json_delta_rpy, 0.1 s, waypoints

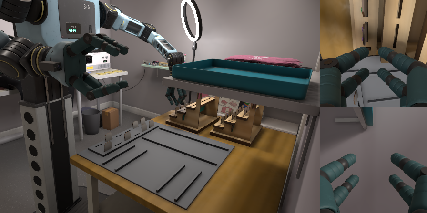R 552 -389 403, 99 14 -1, 1 0 100, 48, tips 18 -32 131, 19 32 131, -19 32 131, -19 -32 131. L 434 332 129, 10 0 -99, 97 -23 10, 12, tips 19 14 131, 19 -14 131, -19 -15 131, -19 14 131. Base. Camera 785 -735 470, -36 88 -31, 92 40 5

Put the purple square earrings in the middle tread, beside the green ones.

{"right": {"position": {"x": 0.1, "y": -0.3, "z": -0.1}, "rotation": {"roll": 0.1, "pitch": 0.1, "yaw": 0.0}, "thumb": {"thumb_x": 0.0, "thumb_y": -0.2, "thumb_z": 0.0}, "index": {"index_x": 0.0, "index_y": -0.1, "index_z": 0.0}, "middle": {"middle_x": 0.0, "middle_y": 0.7, "middle_z": 0.0}, "ring": {"ring_x": 0.0, "ring_y": -0.1, "ring_z": 0.1}}, "left": {"position": {"x": -59.2, "y": -110.3, "z": -29.0}, "rotation": {"roll": -0.4, "pitch": 0.4, "yaw": 0.0}, "thumb": {"thumb_x": 0.0, "thumb_y": 0.1, "thumb_z": 0.0}, "index": {"index_x": 0.0, "index_y": 0.8, "index_z": -0.1}, "middle": {"middle_x": 0.0, "middle_y": 0.8, "middle_z": -0.1}, "ring": {"ring_x": 0.0, "ring_y": -0.5, "ring_z": -0.1}}, "base": {"forward": 0.1, "left": 0.0, "turn_left": 0.0}}
